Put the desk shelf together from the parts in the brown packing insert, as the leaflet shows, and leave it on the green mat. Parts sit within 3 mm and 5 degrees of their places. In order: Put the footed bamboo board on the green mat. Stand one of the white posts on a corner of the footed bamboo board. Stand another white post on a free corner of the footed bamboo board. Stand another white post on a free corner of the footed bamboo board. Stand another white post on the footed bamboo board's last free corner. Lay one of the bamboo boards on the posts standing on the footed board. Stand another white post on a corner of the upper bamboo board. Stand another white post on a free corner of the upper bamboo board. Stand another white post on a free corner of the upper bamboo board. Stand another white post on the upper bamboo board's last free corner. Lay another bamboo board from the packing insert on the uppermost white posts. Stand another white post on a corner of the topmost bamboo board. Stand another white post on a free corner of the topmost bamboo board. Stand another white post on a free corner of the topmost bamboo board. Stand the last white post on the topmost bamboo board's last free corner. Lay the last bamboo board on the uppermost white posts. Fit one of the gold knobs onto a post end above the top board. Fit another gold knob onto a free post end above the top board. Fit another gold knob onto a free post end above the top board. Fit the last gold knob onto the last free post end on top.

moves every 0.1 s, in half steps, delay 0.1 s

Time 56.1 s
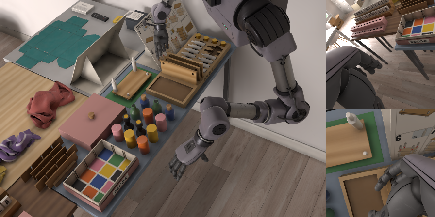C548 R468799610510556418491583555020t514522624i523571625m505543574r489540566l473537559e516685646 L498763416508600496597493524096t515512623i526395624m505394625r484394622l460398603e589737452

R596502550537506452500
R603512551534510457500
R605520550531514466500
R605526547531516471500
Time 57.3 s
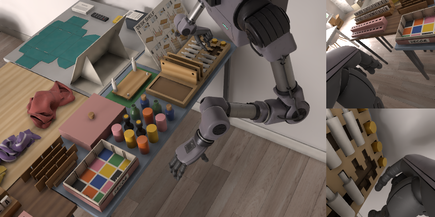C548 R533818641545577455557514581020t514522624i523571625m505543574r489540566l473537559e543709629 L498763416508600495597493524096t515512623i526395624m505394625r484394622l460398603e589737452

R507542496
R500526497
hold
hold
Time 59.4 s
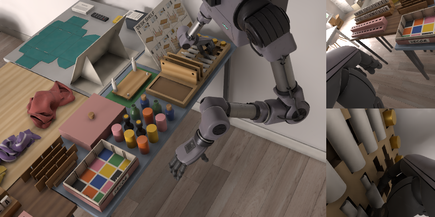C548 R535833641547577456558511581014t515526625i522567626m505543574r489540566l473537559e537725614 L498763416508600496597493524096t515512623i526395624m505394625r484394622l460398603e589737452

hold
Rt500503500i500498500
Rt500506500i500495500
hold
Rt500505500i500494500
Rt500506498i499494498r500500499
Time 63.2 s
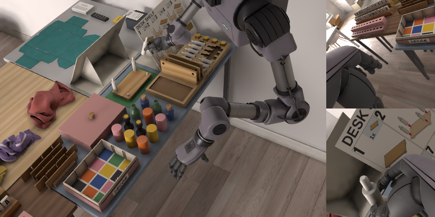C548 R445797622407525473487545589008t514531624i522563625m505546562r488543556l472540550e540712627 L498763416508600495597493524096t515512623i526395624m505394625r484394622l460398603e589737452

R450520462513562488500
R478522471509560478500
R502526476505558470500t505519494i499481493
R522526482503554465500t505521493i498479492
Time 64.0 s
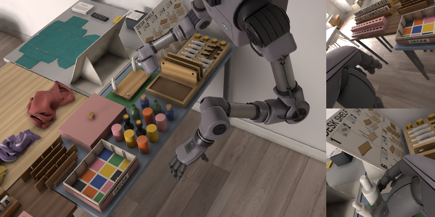C548 R442809612436556553571518568008t515531624i522563625m505546562r488543556l472540550e517737594 L498763416508600495597493524096t515512623i526395624m505394625r484394622l460398603e589737452

R516554499502516484500
R506546500
R503530503
R503514503
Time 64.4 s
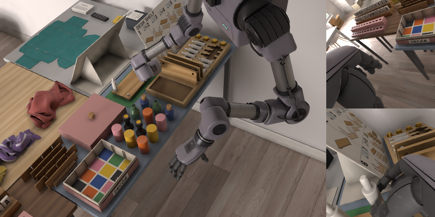C548 R446820611452563561582508557008t515531624i522563625m505546562r488543556l472540550e507739586 L498763416508600495597493524096t515512623i526395624m505394625r484394622l460398603e589737452

Rt504517495i499484494
Rt503510497i499490497
hold
Ri499490497
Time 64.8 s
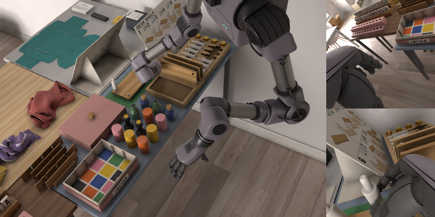C548 R446822612452563561582508557009t515531624i522563626m505546562r488543556l472540550e506739585 L498763416508600496597493524096t515512623i526395624m505394625r484394622l460398603e589737452

hold
R499504501497502500500
R498508504496502498500
R498510504496500498500
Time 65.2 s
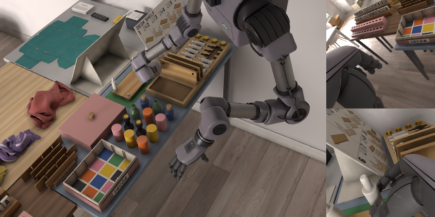C548 R446822612452564561582508556009t515530624i522563626m505546562r488543556l472540550e505739585 L498763416508600496597493524096t515512623i526395624m505394625r484394622l460398603e589737452

R500510500
R500512500
R500512500
R500510500
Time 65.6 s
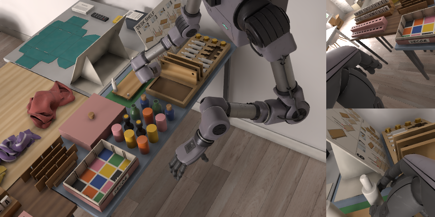C548 R446825612453565559582509556009t515530624i522563626m505546562r488543556l472540550e504739585 L498763416508600496597493524096t515512623i526395624m505394625r484394622l460398603e589737452

R500510500
R500510500
R499510499
R500508497
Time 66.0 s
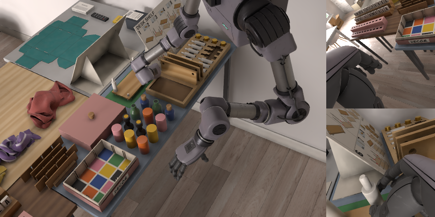C548 R446827612453565559582509556009t516530624i522563626m505546562r488543556l472540550e502739583 L498763416508600496597493524096t515512623i526395624m505394625r484394622l460398603e589737452

hold
R500500500t502514496i499487496
hold
hold
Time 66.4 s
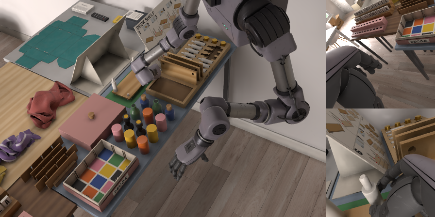C548 R446827612452565559582509556009t516530624i522563626m505546562r488543556l472540550e501739583 L498763416508600496597493524096t515512623i526395624m505394625r484394622l460398603e589737452

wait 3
Rt501507498i500493498
Rt500501500i500499500
Rt500499500i500501500
hold
Rt500499500i500501500
Rt500499500i500501500
Rt500495500i500505500m500500501
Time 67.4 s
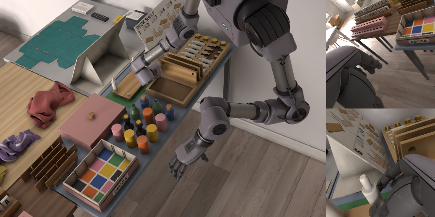C548 R446827612453565559582509556012t515529624i522565626m505546562r488543556l472540550e501739583 L498763416508600496597493524096t515512623i526395624m505394625r484394622l460398603e589737452

Rt500493500i501506500m500499505r500498505l500499504
Ri500504500m500498507r500499505
Rm500498507r500499505l500499504
Rm500499506r500499505l500499505
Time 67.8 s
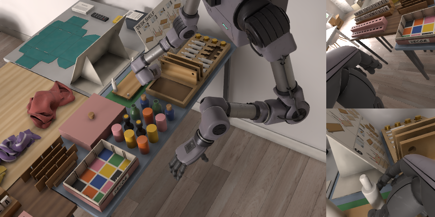C548 R446827612453565559582509556020t515523625i523570626m505545565r488542558l472540552e501739583 L498763416508600496597493524096t515512623i526395624m505394625r484394622l460398603e589737452

Rm500500505r500499505
R506494495r500499504l500499504
R515486483
R522480474500498500500
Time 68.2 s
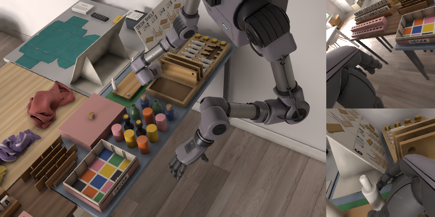C548 R446827612453565559582509556021t515521624i523571626m505543574r489540565l473538558e502739583 L498763416508600496597493524096t515512623i526395624m505394625r484394622l460398603e589737452

R524474467498496504500
R524462470494486511500
R522446474487472524500
R520436484481460532500
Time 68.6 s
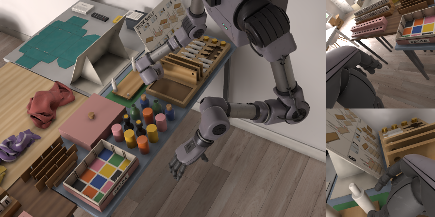C548 R451821605447565555579513560021t515521624i523571626m505543574r489540566l473538560e515740586 L498763416508600496597493524096t515512623i526395624m505394625r484394622l460398603e589737452

R516436499481454535500
R512436510479450536500
R515438519478448538500
R516448529476446533500
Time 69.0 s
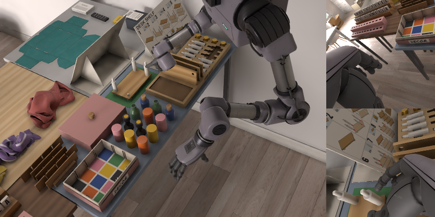C548 R453806602419554524550540577021t515521624i523571626m505543574r489540566l473538560e539731604 L498763416508600496597493523096t515512623i526395624m505394625r484394622l460398603e589737452

R516460537472446529500
R517474547467444520500
R514490553463446507500
R511500556462446495500
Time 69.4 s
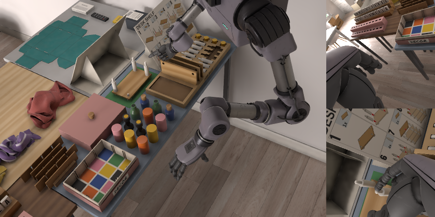C548 R457797608409535480507563578021t515521625i523571626m505543574r489540566l473538560e544708629 L498763416508600496597493523096t515512623i526395624m505394625r484394622l460398603e589737452

R505506555462448483500
R504512548468456472500
R503512535480468470500
R502510526485476473500
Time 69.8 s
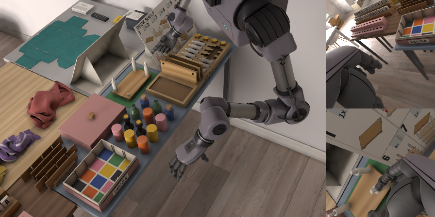C548 R459798618427533439490582556021t515521624i523571626m505543574r489540566l473538560e529689644 L498763416508600496597493523096t515512623i526395624m505394625r484394622l460398603e589737452

R503508524485476470500e469482510
R511506526490474457500e460476510
R520502528496472446500
R528496523505474441500
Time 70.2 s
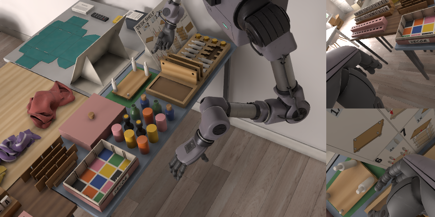C548 R462800622450541423502589546021t515521625i523571626m505543574r489540566l473538560e521684646 L498763416508600496597493524096t515512623i526395624m505394625r484394622l460398603e589737452

R535490519512478440500
R548490516517480440500
R562494513523482443500
R587508511527488450500
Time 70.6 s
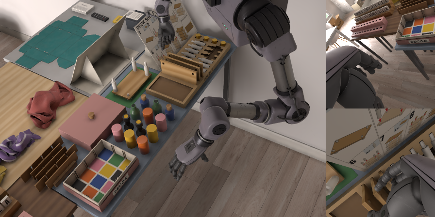C548 R471799627487561422532577555021t515521625i523571626m505543574r489540566l473538560e510677647 L498763416508600496597493524096t515512623i526395624m505394625r484394622l460398603e589737452

R609522510527492458500
R619532509528496465500
R614536508528498471500
R620540505529498473500
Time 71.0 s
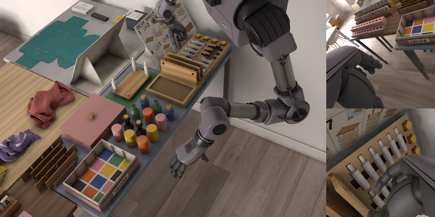C548 R493803631515575436549551571021t515521625i523571626m505543574r489540566l473538560e520684646 L498763416508600496597493524096t515512623i526395624m505394625r484394622l460398603e589737452

R617542502531498474500
R610546501529498475500
R602554497526500478500
R571558494517500486500
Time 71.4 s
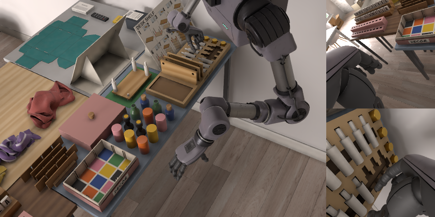C548 R519813633532583454556523580021t515521624i523571626m505543574r489540566l473538560e541701635 L498763416508600496597493524096t515512623i526395624m505394625r484394622l460398603e589737452

R538558491509498492500
R516550493504498496500
R506538495501500499500
R502522496
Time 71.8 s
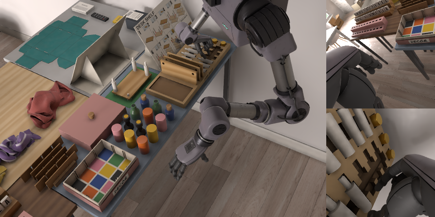C548 R530824632538584462557511581021t515521624i523571626m505543574r489540566l473538560e547715621 L498763416508600495597493524096t515512623i526395624m505394625r484394622l460398603e589737452

hold
hold
Rt500501500i500499500
R500502500t500504500i500496500
R499506501t500504499i500495499
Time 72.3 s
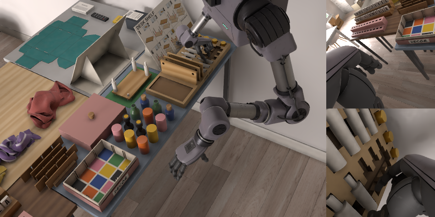C548 R530827632538584462557511581021t515521625i523571626m505543574r489540566l473538560e547718618 L498763416508600496597493524096t515512623i526395624m505394625r484394622l460398603e589737452

R497510500t501511498i499489497m500500498r500500498l500500498
R499510499t500502500i500499500m500500501r500500501l500499500
R500510500t500504499i500495499m500500499r500500499l500500499
R500510500t499496501i500505501m500500501r500500501l500500501
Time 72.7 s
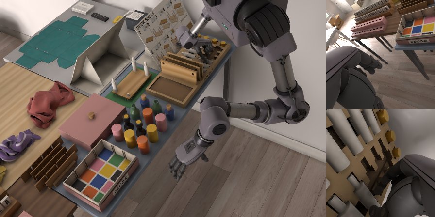C548 R530829632538584462557511581009t516530623i522562624m505543573r489540565l473538559e546719617 L498763416508600496597493524096t515512623i526395624m505394625r484394622l460398603e589737452

R500510500
R500510500
R500510500t500499500
R500510500
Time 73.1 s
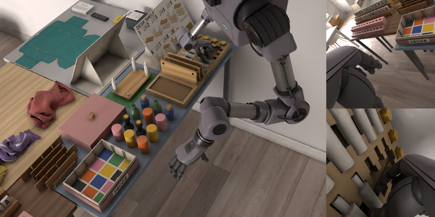C548 R530831632538584462557511581014t515526624i522567625m505543574r489540566l473538559e545721615 L498763416508600496597493524096t515512623i526395624m505394625r484394622l460398603e589737452

R500510500
R500510500
R500506500
hold
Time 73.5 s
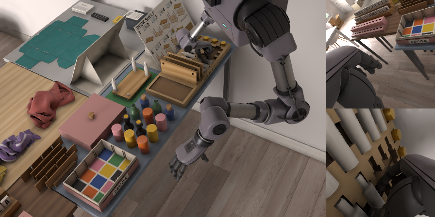C548 R530833632538584462557511581014t515526624i522567625m505543574r489540566l473538559e544723614 L498763416508600496597493524096t515512623i526395624m505394625r484394622l460398603e589737452

hold
Rt500501500
Rt500504500i500496500
Ri499493500
Rt500504500i499491500
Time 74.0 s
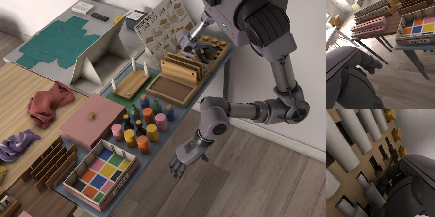C548 R530833632538584462557511581011t515528624i522565625m505543574r489540566l473538559e544723613 L498763416508600496597493524096t515512623i526395624m505394625r484394622l460398603e589737452

Ri500498499
Rt501511497i499491496m500500498r500500498l500500498
Rt503520494i499484493m500500497r500500497
Rt502520493i498481493m500500497r500500497l500500497
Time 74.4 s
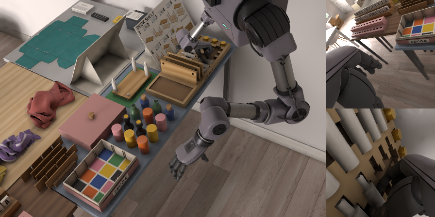C548 R530833632538584462557511581009t515530624i522563625m505544573r489540565l473538558e544723613 L498763416508600496597493524096t515512623i526395624m505394625r484394622l460398603e589737452

Rt503520493i499480492m500500497r500500497
Rm500500497r500500497l500500498
R500498500t504518494m500500497r500500497l500500498
R500484500m500500497r500500497l500500498
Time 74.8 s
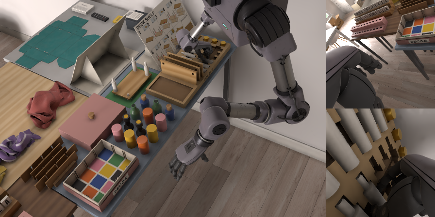C548 R530833632538584462557511581007t514532623i522564625m505544569r489540561l473538556e544723613 L498763416508600496597493524096t515512623i526395624m505394625r484394622l460398603e589737452

R499468499
R496456501497498503500m500500497r500501497l500501498
R487446498494496505500
R469432491488490511500
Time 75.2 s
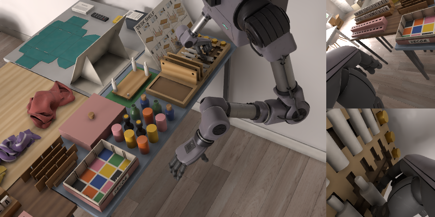C548 R529826632537584461556513582007t513532624i522563625m505544565r488541557l473538553e547718618 L498763416508600496597493524096t515512623i526395624m505394625r484394622l460398603e589737452

R450424479480482516500m500501498r500501499l500501498
R432426468473476518500
R418430456468474519500
R407442450467472520500
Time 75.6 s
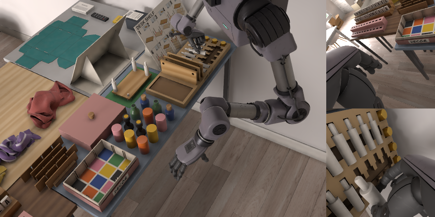C548 R519812628534583455544528585007t513532624i522563625m505544563r488542556l472539551e545701633 L498763416508600496597493524096t515512623i526395624m505394625r484394622l460398603e589737452

R403454449465472519500
R400468446462472524500
R403478443459474530500
R412490448456478535500
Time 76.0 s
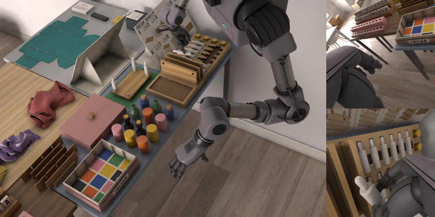C548 R496800615531574441515558580008t513532624i522563625m505545563r488542556l472539551e530688644 L498763416508600496597493524096t515512623i526395624m505394625r484394622l460398603e589737452

R418498451455482542500
R424502454457488548500t505519494r500501500l500501500
R424504457460490551500
R425504455467494553500
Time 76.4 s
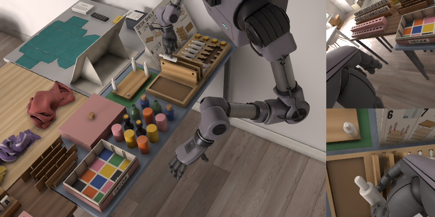C548 R478799603519560422484580558008t513532624i522563625m505545563r488543556l472540551e524686645 L498763416508600496597493524096t515512623i526395624m505394625r484394622l460398603e589737452

R424502454470498558500
R429500457476502559500
R433500461481506559500
R446504469488510552500
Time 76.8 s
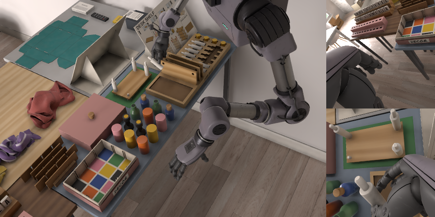C548 R462799593498546411449576541008t513531624i522563625m505545563r488543556l472540551e530696640 L498763416508600496597493524096t515512623i526395624m505394625r484394622l460398603e589737452

R455510476494514547500
R460516480499518542500t506519494
R460522480504526545500
R460526480510532543500
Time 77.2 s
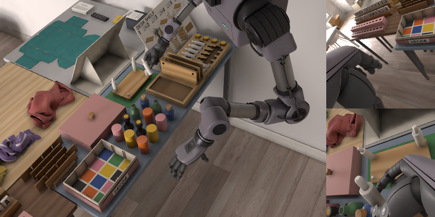C548 R452800588476539411432558544008t514531624i522563625m505545563r488543556l472540551e536708631 L498763416508600496597493524096t515512623i526395624m505394625r484394622l460398603e589737452

R471522484509528530500e513548447
R479514489508522517500
R482510495510516510500
R485510490511516509500
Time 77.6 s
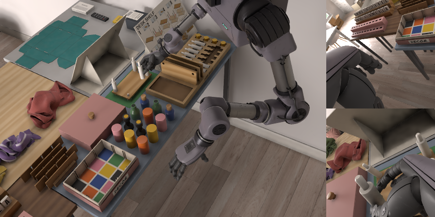C548 R443804585449536422431537562008t515531624i522563625m505545563r488543556l472540551e540719620 L498763416508600496597493524096t515512623i526395624m505394625r484394622l460398603e589737452

R483510488510516510500
R476510487512520510500
R457512475520534509500
R439518464528548507500
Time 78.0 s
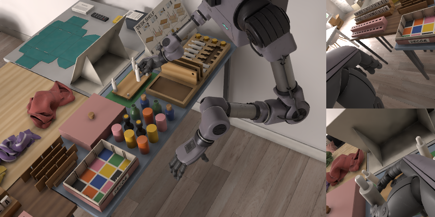C548 R438806582435539434439526575008t515531624i522563625m505545563r488543556l472540551e540725613 L498763416508600496597493524096t515512623i526395624m505394625r484394622l460398603e589737452

R431526458530550497500
R436534461526544489500
R460542475516526491500
R482548484506512495500
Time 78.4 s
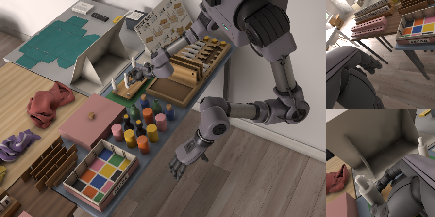C548 R423813576420551468469511594008t515531624i522563625m505545563r488543556l472540551e532737593 L498763416508600495597493524096t515512623i526395624m505394625r484394622l460398603e589737452

R496544496
R499532499
R500516500
hold
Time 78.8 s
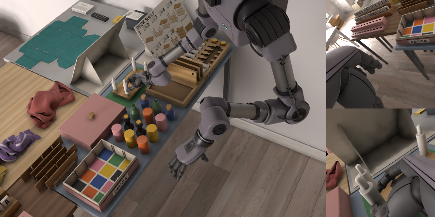C548 R422822574420552471472510595008t515531624i522563625m505545563r488543556l472540551e525740583 L498763416508600496597493524096t515512623i526395624m505394625r484394622l460398603e589737452

R501500501
hold
hold
R499502501503500500500
R500506503
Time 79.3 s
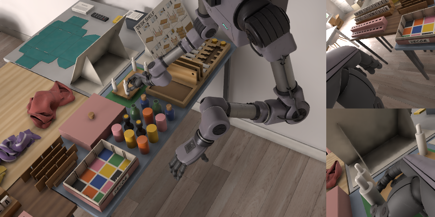C548 R422822574420552471472510595008t515531624i522563625m505545563r488543556l472540551e525740583 L498763416508600496597493524096t515512623i526395624m505394625r484394622l460398603e589737452

R501506501
R501506501
R501510501
R500512500
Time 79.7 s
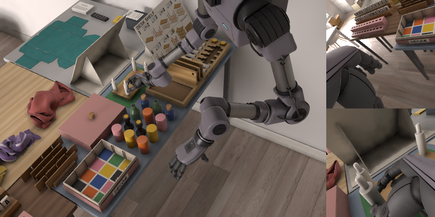C548 R422823575420553471472509595008t515531624i522563625m505545563r488543556l472540551e524741582 L498763416508600496597493524096t515512623i526395624m505394625r484394622l460398603e589737452

R500510500
R500510500
R500512500
R500512500
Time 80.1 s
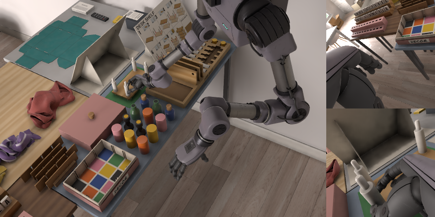C548 R422826575420553471472509595008t515531624i522563625m505545563r488543556l472540551e522741580 L498763416508600496597493524096t515512623i526395624m505394625r484394622l460398603e589737452

R500510500
R500510500
hold
R500500500
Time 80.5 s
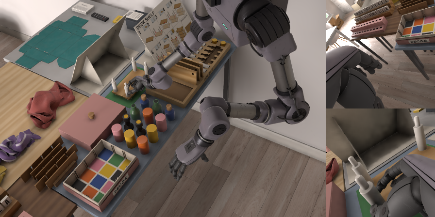C548 R422828575420553471471509595008t515531624i522563625m505545563r488543556l472540551e521741579 L498763416508600496597493524096t515512623i526395624m505394625r484394622l460398603e589737452

hold
hold
hold
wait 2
Rt504518494i499482493
